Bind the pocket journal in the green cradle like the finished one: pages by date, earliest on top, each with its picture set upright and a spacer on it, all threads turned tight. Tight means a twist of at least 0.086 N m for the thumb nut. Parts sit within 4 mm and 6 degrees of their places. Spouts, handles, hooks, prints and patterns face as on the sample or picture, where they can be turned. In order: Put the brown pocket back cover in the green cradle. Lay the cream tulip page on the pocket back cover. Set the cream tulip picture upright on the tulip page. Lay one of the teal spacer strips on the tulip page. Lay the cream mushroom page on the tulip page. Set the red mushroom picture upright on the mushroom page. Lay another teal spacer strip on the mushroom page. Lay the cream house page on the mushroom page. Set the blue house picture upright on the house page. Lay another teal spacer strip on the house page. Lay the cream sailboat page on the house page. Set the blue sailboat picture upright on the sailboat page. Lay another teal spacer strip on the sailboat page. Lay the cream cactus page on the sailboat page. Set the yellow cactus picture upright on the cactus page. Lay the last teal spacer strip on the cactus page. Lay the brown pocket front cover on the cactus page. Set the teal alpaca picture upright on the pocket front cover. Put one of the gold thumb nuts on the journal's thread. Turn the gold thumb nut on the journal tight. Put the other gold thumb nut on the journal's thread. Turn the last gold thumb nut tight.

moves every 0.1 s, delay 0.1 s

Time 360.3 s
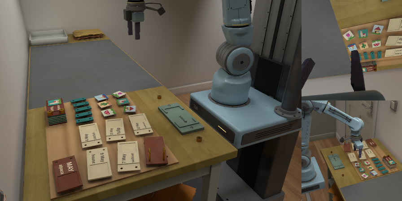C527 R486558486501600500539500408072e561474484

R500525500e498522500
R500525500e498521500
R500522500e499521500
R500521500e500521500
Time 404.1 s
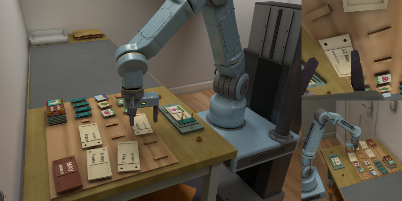C527 R485609419500600500403500474065e543511453

hold
R500500500
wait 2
R500504500
R501508500
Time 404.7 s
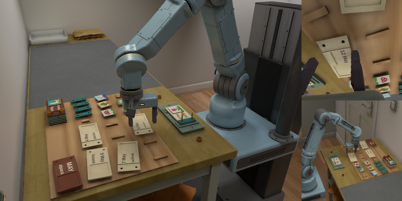C527 R484610419500600500404500474065e543511452

R501511500
R500510500
R500507500
R500504500500500500490
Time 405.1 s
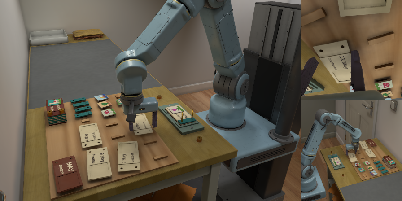C527 R485614419500600500404500474065e542512451

hold
hold
R500500500500500500495
R500499500
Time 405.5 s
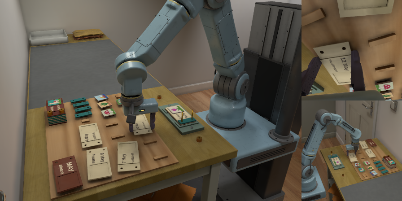C527 R485614419500600500404500474057e541512451

R500494501
R502487501
R508476503500499500500
R517467507500498500500
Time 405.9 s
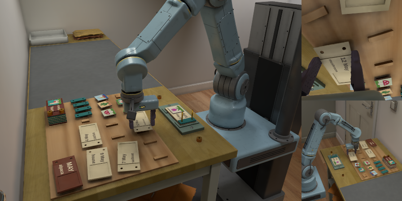C527 R486608420500600500404500473057e544510453

R531470513500497500500
R542480518500496500500
R550490521500494500500
R551498522500494499500
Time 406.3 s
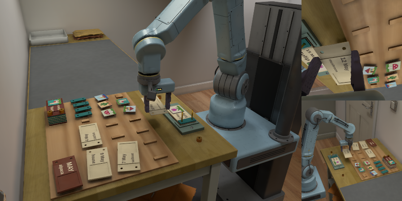C527 R502599427499600499406499467057e559502466

R545502519501495499500
R535503515501496499500
R523503509
R513501505500499500500
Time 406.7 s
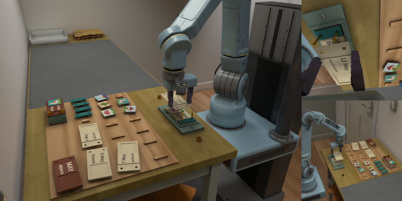C527 R517600434500600500408500462057e568500475

R506500502
R503500502
hold
hold
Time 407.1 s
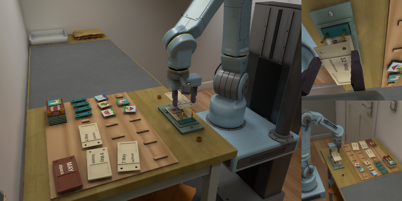C527 R520600435500600500408500461057e570500477

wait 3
R500501499
R501502497500499500500
R502502496
R502502496500499500500
R501503496
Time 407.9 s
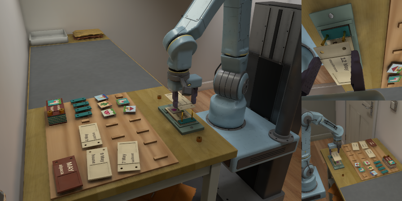C527 R520601434500600500408500460057e569500477

R501503496500499500500
R501503497
R501503499
R500503500
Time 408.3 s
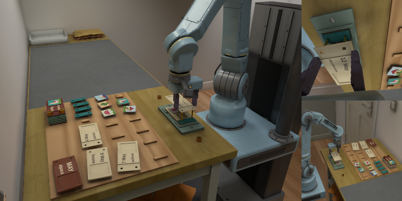C527 R521602432500600500409500459057e569500475

R500503500
hold
R500502500
R500502500
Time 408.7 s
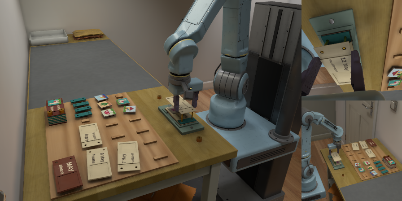C527 R521603432500600500409500459057e568500475

R500504500
R500505500
R500505500
R500504500
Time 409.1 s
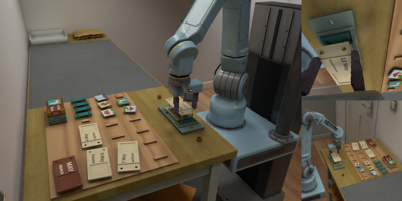C527 R521605432500600500409500459057e567500474

R500503500
R500502500
R500502500
R500503500
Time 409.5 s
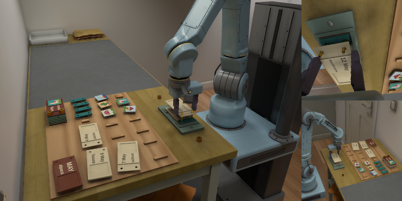C527 R521606432500600500409500459057e567500473

R500505500
R500507500
R500500500
hold
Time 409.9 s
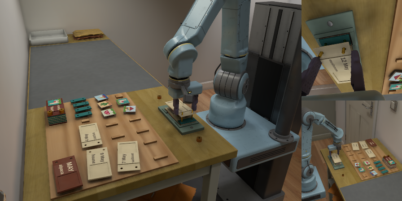C527 R521606432500600500409500459057e566500473

hold
R500500500
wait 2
R500500500
R500501501
R500503501
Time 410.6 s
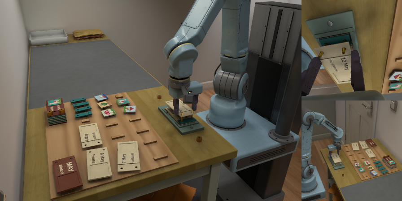C527 R521606432500600500409500459057e567500473

R500504501
R500505500
R500505500
R500505500
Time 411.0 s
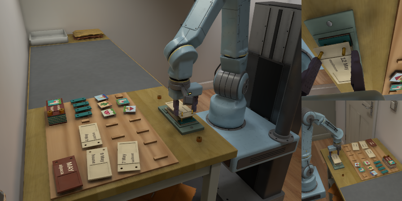C527 R521607432500600500409500459057e566500472

R500505500
R500505500
R500505500
R500505500
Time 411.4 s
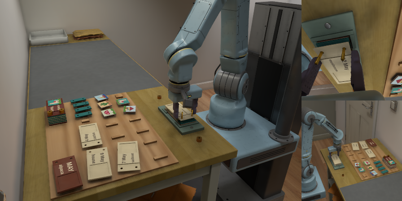C527 R521610432500600500409500459057e565501470

R500505500
R500504500
hold
hold
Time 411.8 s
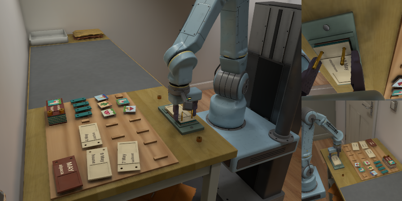C527 R521612432500600500409500459057e564501469

hold
R500500500500500500510
R500500500500500500506
hold
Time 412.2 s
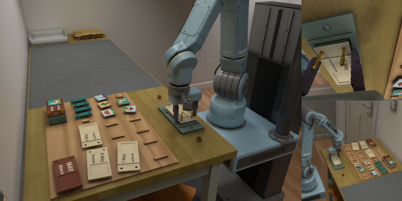C527 R521612432500600500409500459063e564501469

hold
R500497500
R499491499
R498481499
R499472500
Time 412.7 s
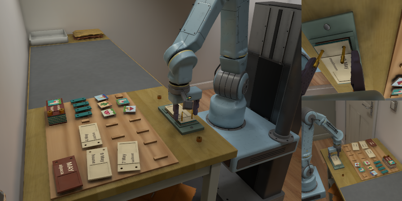C527 R521610432500600500409500459063e565501470

R496473502
R488484503
R474494505500500500487
R460498508500499500500
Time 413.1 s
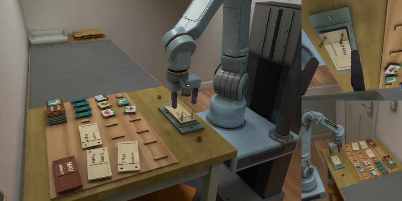C527 R517600433500600500409500459063e567500474

R449500511
R443500512
R440501513500499500500
R439503513
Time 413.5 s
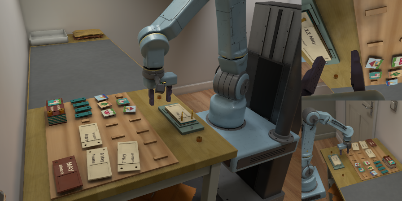C527 R497600437500600500409500458050e558502468

R439508513
R441513513500499501500
R446517512
R455517509
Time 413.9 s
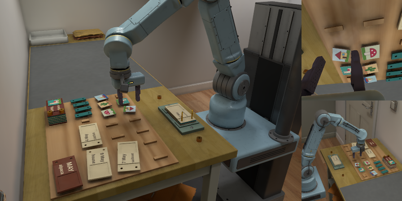C527 R468604443500600500410500457050e534512460

R467514506
R480509504
R490505502
R496502500
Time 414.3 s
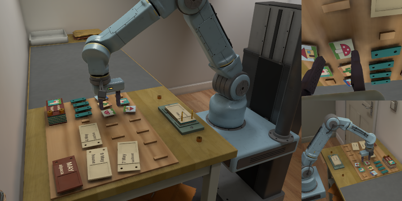C527 R456609445500600500410500457050e526518459

R498501500
hold
hold
hold
R500504500
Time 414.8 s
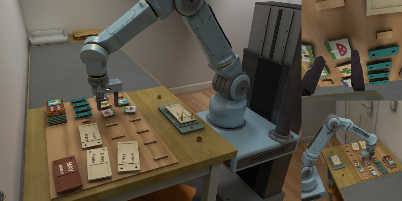C527 R455609445500600500410500457050e525518459

R501508500500499500500
R501510500
R500509500
R500507500
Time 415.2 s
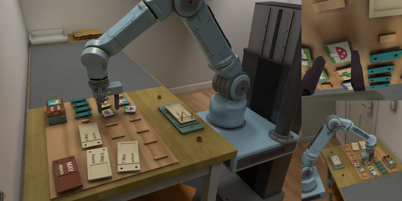C527 R455613445500600500410500456050e524519459

R500504500500500500491
R500502500
hold
R500500500500500500496
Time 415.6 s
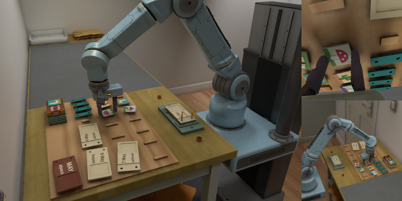C527 R455614445500600500410500456043e524519458

R500499500
R501493500
R503486500
R512480501
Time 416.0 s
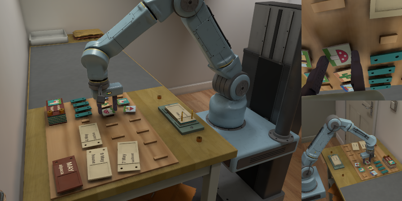C527 R455612445500600500410500456043e524519458

R524480501500501500500
R542486501
R555496502500502500500
R563500502
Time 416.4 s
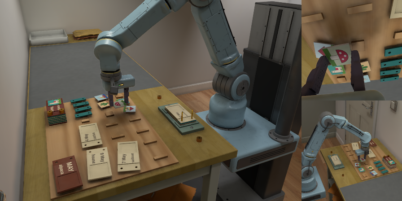C527 R472605446499600500410499457043e539509463

R565501502500501499500
R566502502500502499500
R565504502
R557504502500501499500
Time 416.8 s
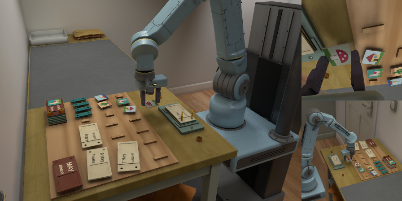C527 R497606447499600500409499459043e554503469

R545504502500501499500
R531504501
R517502500
R508501500
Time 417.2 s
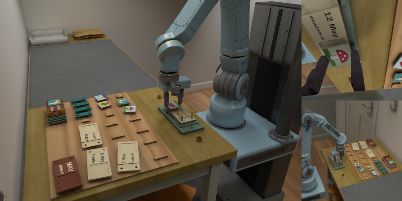C527 R514608448500600500408500460043e566500477

R504500500
hold
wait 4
R500501500
R500502500
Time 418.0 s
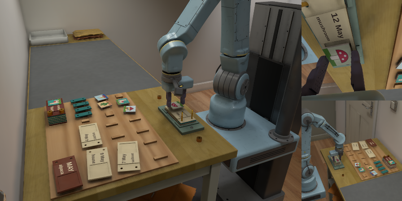C527 R516608448500600500408500460043e567500478

R500503500500501500500
R500503501
R501504501
R501505500
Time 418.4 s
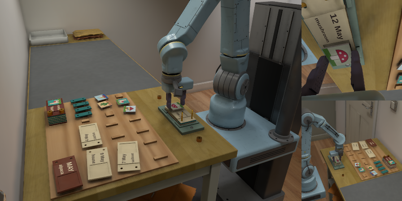C527 R516609448500600500408500461043e567500477

R500505500
R500505500
R500505500
R500505500
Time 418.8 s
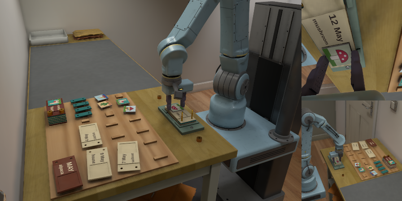C527 R516611449500600500408500461043e565500475

R500500500
hold
hold
hold
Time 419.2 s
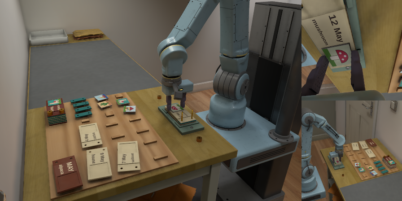C527 R516611449500600500408500461043e565500476

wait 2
R500500500500500500510
R499500500500500500506
hold
R500500500
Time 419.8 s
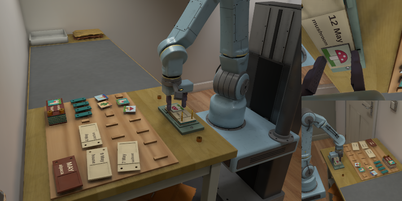C527 R516611449500600500408500461053e565500476

hold
hold
hold
hold
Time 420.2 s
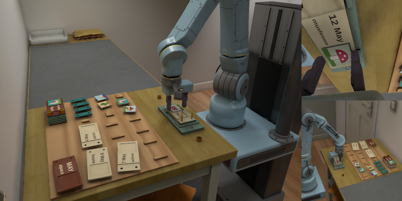C527 R516611449500600500408500461049e565500476

R500497500
R499491500
R495485499500500500515
R486480499
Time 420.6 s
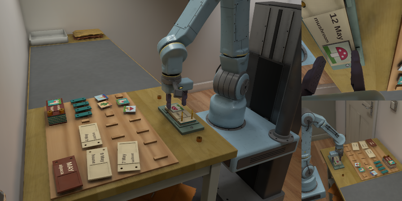C527 R515607448500600500408500461049e567500477

R474481498
R458489498500499500500
R445497497
R439500496500499500500
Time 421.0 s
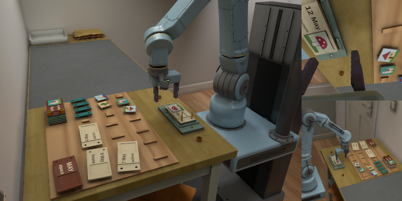C527 R501602447500600500408500460064e563501475

R438500495500499501500
R437500495500498501500
R437502496
R436504496500499500500
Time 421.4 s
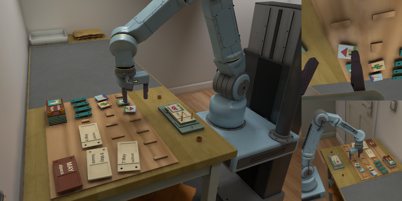C527 R474602445500600500409500458064e545507464

R436507495
R436511495500499501500
R441513496500499501500
R450511496500499501500
